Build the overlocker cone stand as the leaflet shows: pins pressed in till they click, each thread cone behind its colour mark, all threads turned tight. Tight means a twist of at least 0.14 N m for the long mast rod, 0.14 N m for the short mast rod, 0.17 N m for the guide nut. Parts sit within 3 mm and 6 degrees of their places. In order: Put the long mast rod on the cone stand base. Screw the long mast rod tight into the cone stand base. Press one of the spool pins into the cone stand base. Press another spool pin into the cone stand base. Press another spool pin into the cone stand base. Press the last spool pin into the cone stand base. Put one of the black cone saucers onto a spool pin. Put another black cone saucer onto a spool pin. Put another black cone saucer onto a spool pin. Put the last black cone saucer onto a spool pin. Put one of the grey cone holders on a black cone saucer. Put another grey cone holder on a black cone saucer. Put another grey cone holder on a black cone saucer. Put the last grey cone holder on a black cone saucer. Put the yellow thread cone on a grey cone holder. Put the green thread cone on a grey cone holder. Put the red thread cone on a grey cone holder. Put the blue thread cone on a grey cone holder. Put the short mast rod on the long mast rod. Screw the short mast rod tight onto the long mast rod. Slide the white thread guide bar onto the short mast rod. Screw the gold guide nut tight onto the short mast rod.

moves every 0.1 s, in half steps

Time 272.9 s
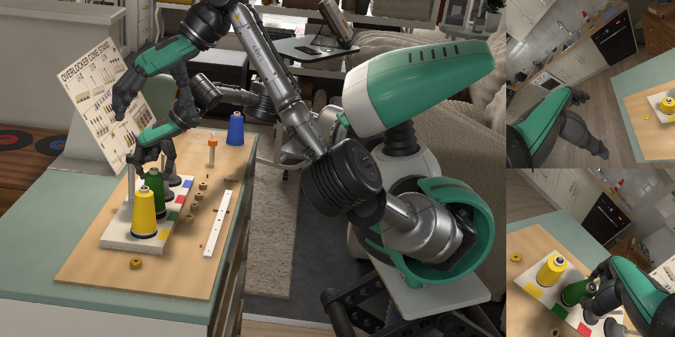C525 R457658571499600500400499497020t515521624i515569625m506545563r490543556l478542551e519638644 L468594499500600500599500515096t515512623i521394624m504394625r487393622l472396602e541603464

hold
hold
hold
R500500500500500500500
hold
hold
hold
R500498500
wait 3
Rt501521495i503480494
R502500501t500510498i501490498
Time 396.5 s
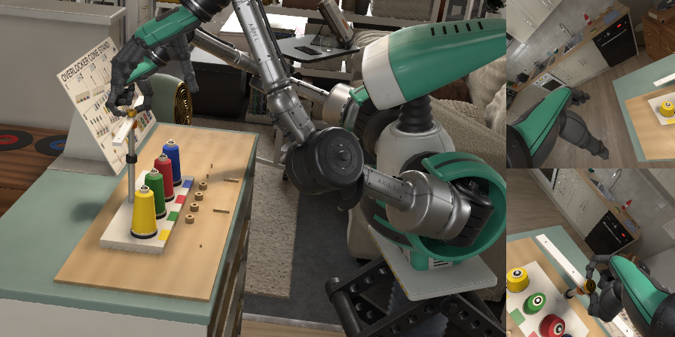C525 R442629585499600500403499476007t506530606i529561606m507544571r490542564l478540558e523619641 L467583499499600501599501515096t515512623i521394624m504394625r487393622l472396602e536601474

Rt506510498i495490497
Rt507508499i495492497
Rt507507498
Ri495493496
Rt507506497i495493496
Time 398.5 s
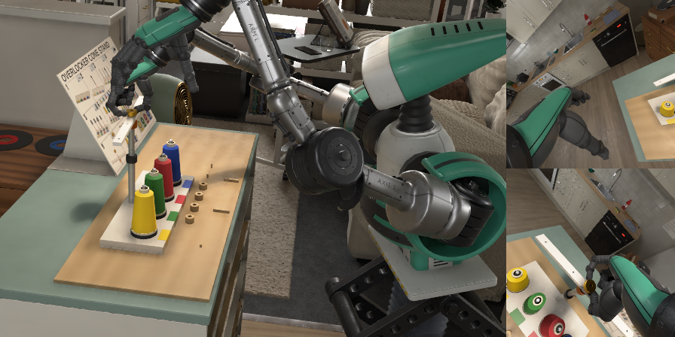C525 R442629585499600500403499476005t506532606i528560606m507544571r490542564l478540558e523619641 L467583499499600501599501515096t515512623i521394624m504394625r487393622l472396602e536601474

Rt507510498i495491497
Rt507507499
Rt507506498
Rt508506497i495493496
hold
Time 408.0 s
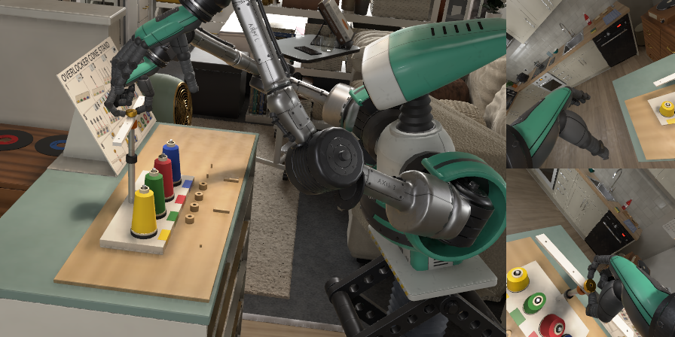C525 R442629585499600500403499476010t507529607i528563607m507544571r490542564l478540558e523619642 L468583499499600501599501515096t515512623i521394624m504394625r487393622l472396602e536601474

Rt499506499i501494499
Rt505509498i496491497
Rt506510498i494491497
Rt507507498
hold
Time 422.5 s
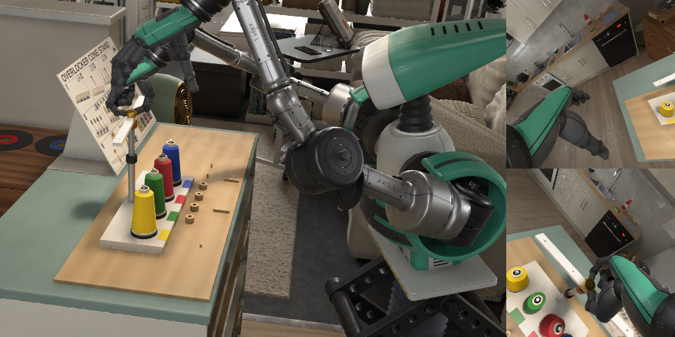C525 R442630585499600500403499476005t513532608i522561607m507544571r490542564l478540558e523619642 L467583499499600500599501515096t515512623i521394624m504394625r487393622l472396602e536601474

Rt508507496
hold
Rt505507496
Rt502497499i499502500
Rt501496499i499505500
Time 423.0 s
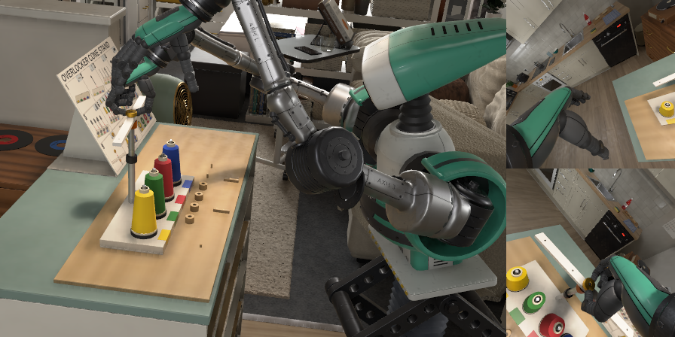C525 R442630585499600500403499476009t518529607i518563607m507544571r490542564l478540558e523619642 L468583499499600500599501515096t515512623i521394624m504394625r487393622l472396602e536601474

Rt500497500
Rt496499500i504502500
Rt491501500i509499500
Rt488502500i511496500
Rt491503500i508495500
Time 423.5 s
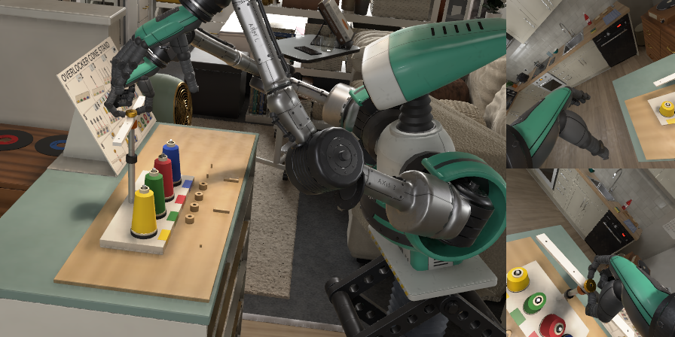C525 R442630585499600500403499476010t507528607i528564607m507544571r490542564l478540558e523619642 L468583499499600501599501515096t515512623i521394624m504394625r487393622l472396602e536601474

Rt498505500i502494499
Rt504509498i497492497
Rt506511497i494490496
Rt507507498i495492497
hold
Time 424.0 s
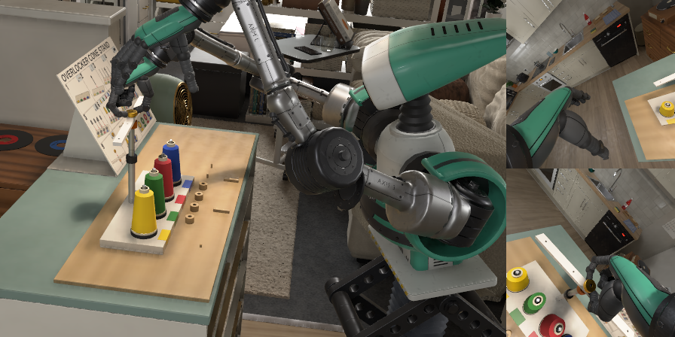C525 R442630585499600500403499476003t508533607i528559607m507544571r490542564l478540558e523619642 L467583499499600501599501515096t515512623i521394624m504394625r487393622l472396602e536601474

Rt507506497i495493496
Rt507506497
Rt508506496i494493495
Rt509506496
Ri495493496
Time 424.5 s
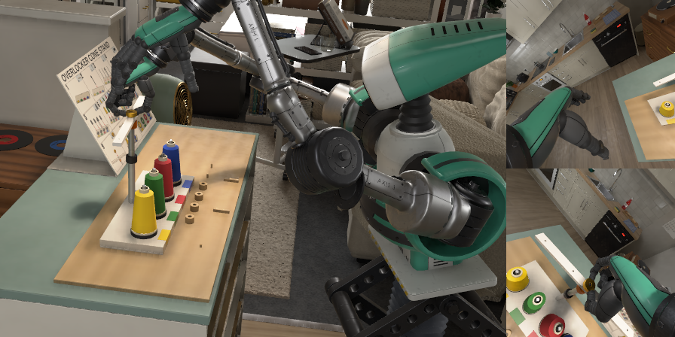C525 R442630585499600500403499476006t514532607i521562607m507544571r490542564l478540558e523619642 L467583499499600500599501515096t515512623i521394624m504394625r487393622l472396602e536601474

Rt507507496
Rt506507496
Rt502498500i500501500
Rt501497499i499504500
Rt501496499i500505499
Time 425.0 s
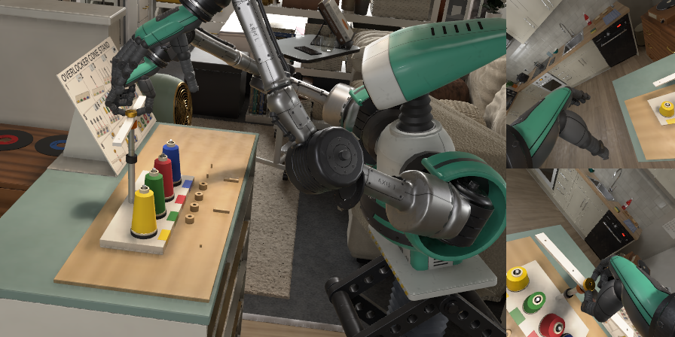C525 R442630585499600500403499476010t518529607i518564607m507544571r490542564l478540558e523619642 L468583499499600500599501515096t515512623i521394624m504394625r487393622l472396602e536601474

Rt498498499i502503499
Rt493500500i507500500
Rt488502500i510497500
Rt489503500i510496500
Rt495504500i505495500
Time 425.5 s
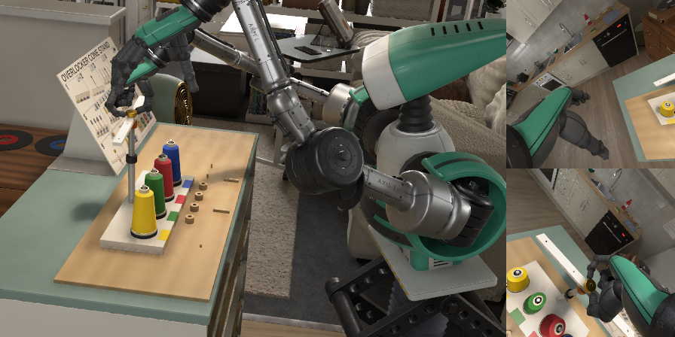C525 R442630585499600500403499476009t506529607i529563607m507544571r490542564l478540558e523619642 L467583499499600501599501515096t515512623i521394624m504394625r487393622l472396602e536601474

R500500500t502507499i499492499
Rt506510498i495490497
Rt507508498i494491496
hold
Rt507506497i495493496
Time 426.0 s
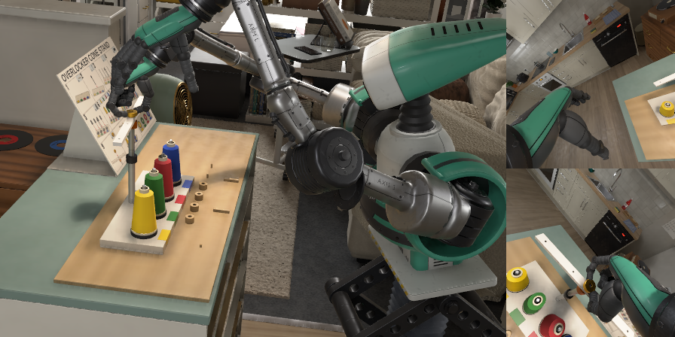C525 R442630585499600500403499476004t508533607i527559607m507544571r490542564l478540558e523619642 L467583499499600501599501515096t515512623i521394624m504394625r487393622l472396602e536601474

Rt507506497i495493496
Rt508506497i495493496
Rt508506497i495493496
Rt508506496i496493496
Rt508507496
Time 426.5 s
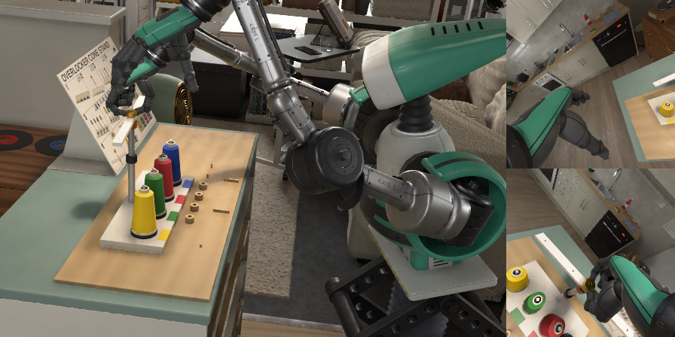C525 R442630585499600500403499476006t514532607i520562607m507544571r490542564l478540558e523619642 L468583499499600500599501515096t515512623i521394624m504394625r487393622l472396602e536601474

hold
Rt503498500i499500500
Rt502497499i499503500
Rt502496499i499505500
Rt500497499i500504499
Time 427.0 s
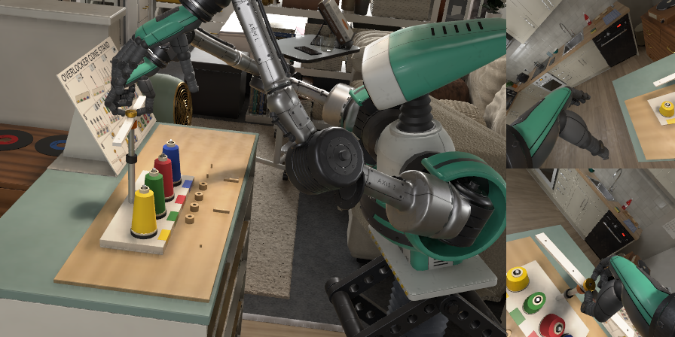C525 R442630585499600500403499476012t518527607i518565607m507544571r490542564l478540558e523619642 L468583499499600501599501515096t515512623i521394624m504394625r487393622l472396602e536601474

Rt495499500i505501500
Rt490501500i509498500
Rt488503500i510496500
Rt492504500i506495500
Rt499506499i501493498
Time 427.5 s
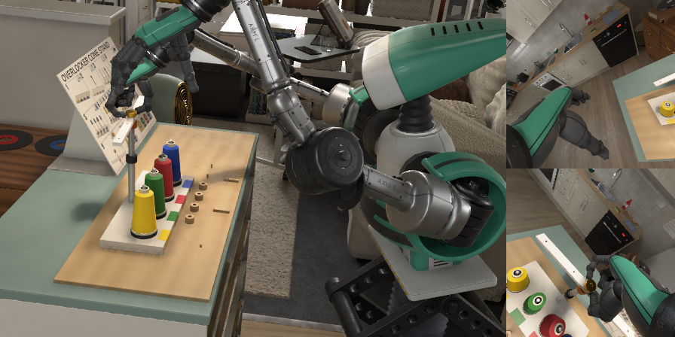C525 R442630585499600500403499476008t505530607i529562607m507544571r490542564l478540558e523619642 L467583499499600501599501515096t515512623i521394624m504394625r487393622l472396602e536601474

Rt505509498i496491497
Rt507510497i495491496
Rt507507498i495493497
Rt507506498
Rt507506498i495493497
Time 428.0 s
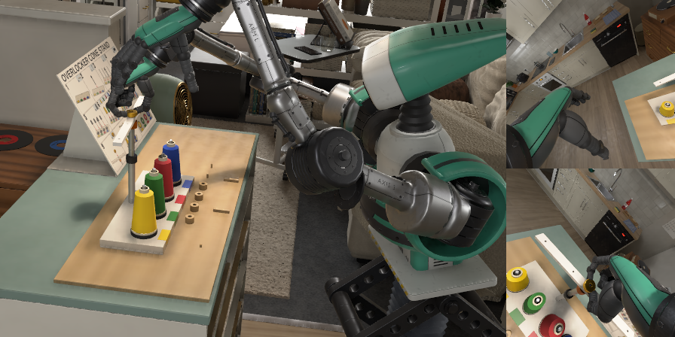C525 R442630585499600500403499476004t509533607i526560607m507544571r490542564l478540558e523619642 L467583499499600501599501515096t515512623i521394624m504394625r487393622l472396602e536601474

Rt507506497i495493496
Rt508506497i495493496
Rt508506496i496493496
Rt508507496i497493496
Rt507507496
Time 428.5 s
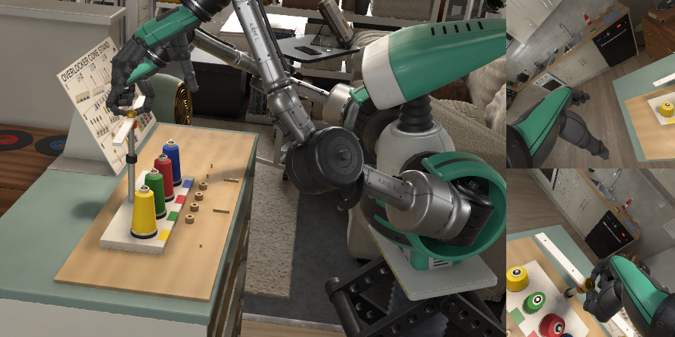C525 R442630585499600500403499476006t516532607i519562607m507544571r490542564l478540558e523619642 L468583499499600500599501515096t515512623i521394624m504394625r487393622l472396602e536601474

hold
Rt502498499i499502500
Rt501496499i499505500
hold
Rt497498500i503503500
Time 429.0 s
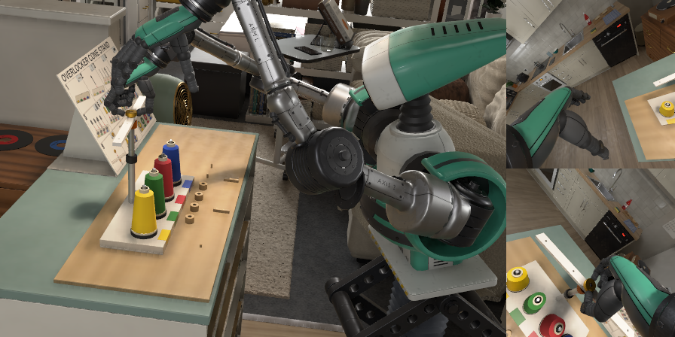C525 R442630585499600500403499476013t517527607i518566607m507544571r490542564l478540558e523619642 L468583499499600501599501515096t515512623i521394624m504394625r487393622l472396602e536601474

Rt492500500i508499500
Rt489502500i511497500
Rt491503500i509495500
Rt496505500i503494499
Rt502508499i497492498
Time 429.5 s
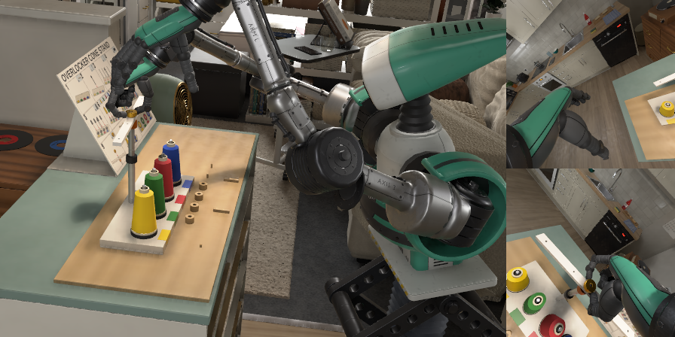C525 R442630585499600500403499476006t506531607i529560607m507544571r490542564l478540558e523619642 L467583499499600501599501515096t515512623i521394624m504394625r487393622l472396602e536601474

Rt506510497i495490496
Rt507508498i495492497
hold
Rt507506497i495493496
Rt508506497i495493496
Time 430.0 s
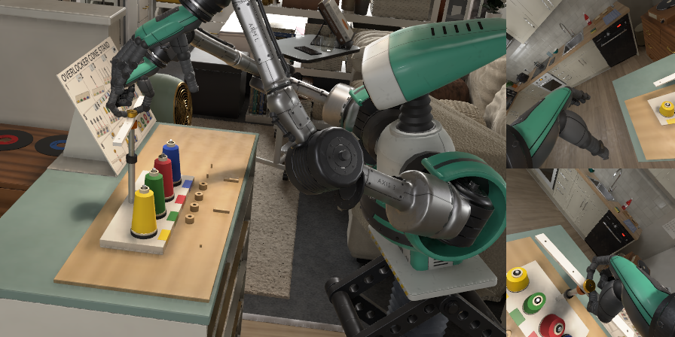C525 R442630585499600500403499476004t509533607i526560607m507544571r490542564l478540558e523619642 L467583499499600501599501515096t515512623i521394624m504394625r487393622l472396602e536601474

Ri495493496
Rt508506496i495493495
Rt508506496i496493496
Rt508507496
Ri499492496
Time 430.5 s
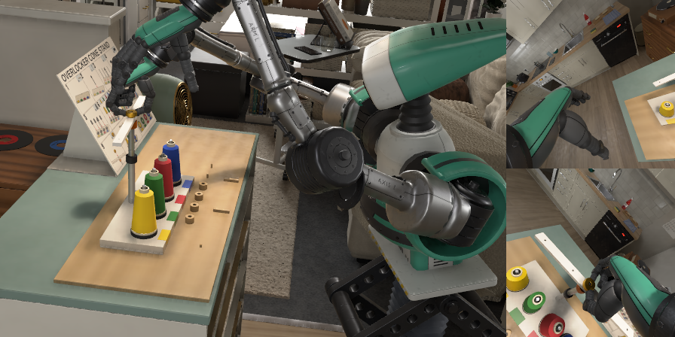C525 R442630585499600500403499476006t516531607i519562607m507544571r490542564l478540558e523619642 L468583499499600500599501515096t515512623i521394624m504394625r487393622l472396602e536601474

Rt502498500i498500500
Rt502497499i499504500
Rt501496499i499505500
Rt499498499i501503499
Rt494500500i506501500
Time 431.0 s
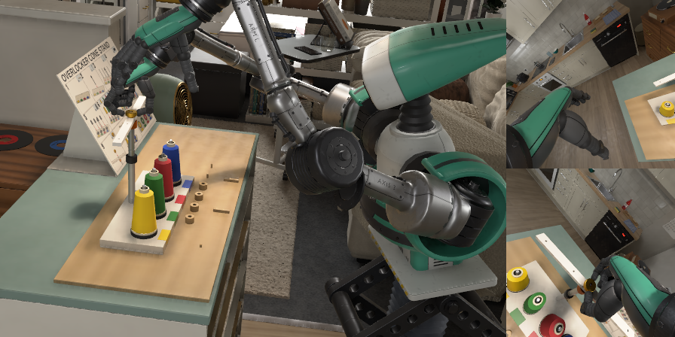C525 R442630585499600500403499476013t517527607i518566607m507544571r490542564l478540558e523619642 L468583499499600501599501515096t515512623i521394624m504394625r487393622l472396602e536601474

Rt489502500i510498500
Rt489503500i511496500
Rt494504499i506495499
Rt500506499i499493498
Rt505509498i495491497
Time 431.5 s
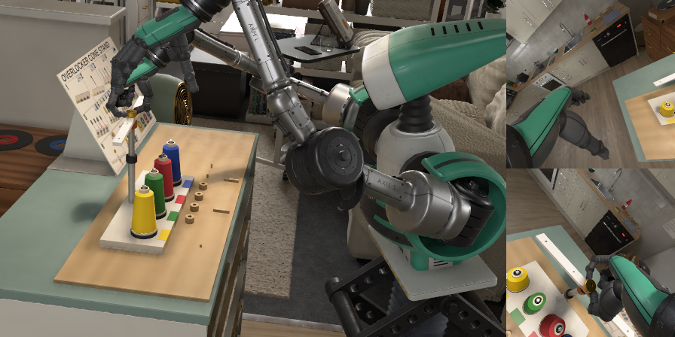C525 R442630585499600500403499476005t506532606i528560606m507544571r490542564l478540558e523619642 L467583499499600501599501515096t515512623i521394624m504394625r487393622l472396602e536601474

Rt506510498i494491497
Rt507507498
Ri496493497
Rt508506497i496493496
Rt508506497i495493496
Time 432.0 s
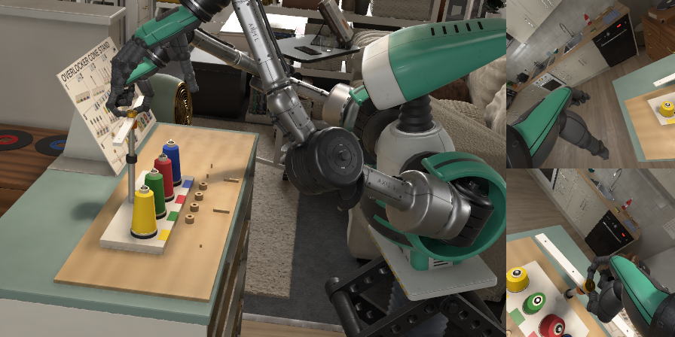C525 R442630585499600500403499476004t510533607i525560607m507544571r490542564l478540558e523619642 L467583499499600501599501515096t515512623i521394624m504394625r487393622l472396602e536601474

Rt508506497i495493496
Rt508506496i496493496
Rt508507496
Ri499492496
Rt505507496
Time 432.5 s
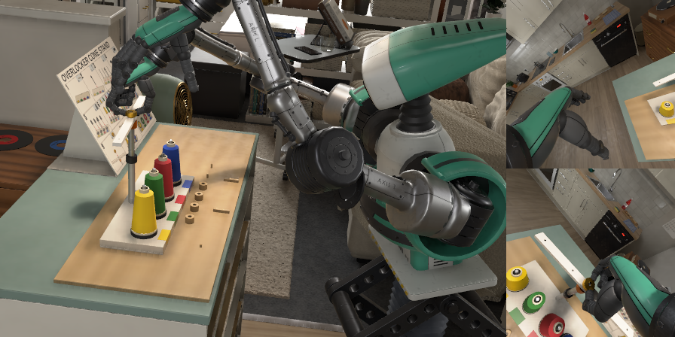C525 R442630585499600500403499476006t517531607i519561607m507544571r490542564l478540558e523619642 L468583499499600500599501515096t515512623i521394624m504394625r487393622l472396602e536601474

Rt502497500i499502500
Rt502496499i499505500
Rt500496499
Rt496499500i504503500
Rt491501500i509499500
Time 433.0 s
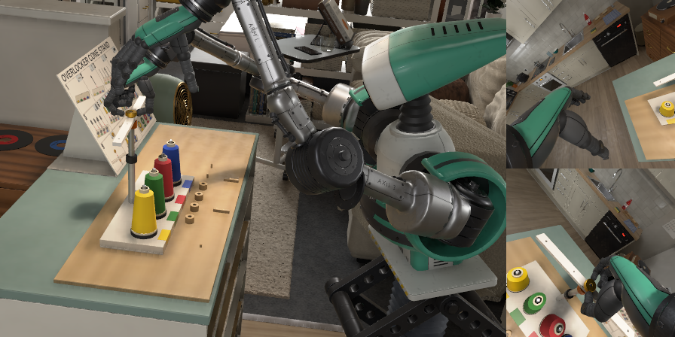C525 R442630585499600500403499476013t515527607i520566607m507544571r490542564l478540558e523619642 L468583499499600501599501515096t515512623i521394624m504394625r487393622l472396602e536601474

Rt488503500i511496500
Ri507495499
Rt498505499i502494498
Rt504509498i497492497
Rt507511498i495490497
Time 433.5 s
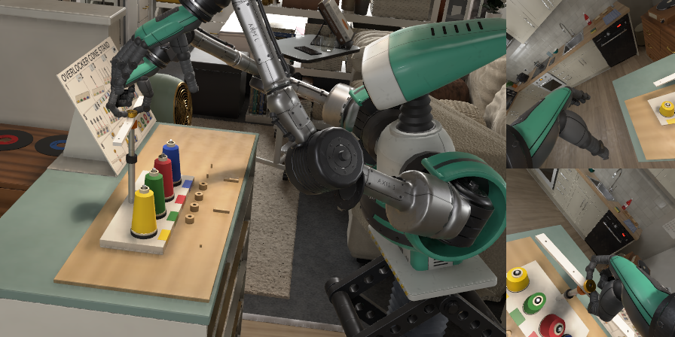C525 R442630585499600500403499476004t507533606i528559606m507544571r490542564l478540558e523619642 L467583499499600501599501515096t515512623i521394624m504394625r487393622l472396602e536601474

Rt507507499i495492498
Rt507506498i495493497
Rt507506497
Rt508506496i495493495
Rt508506496i495493495
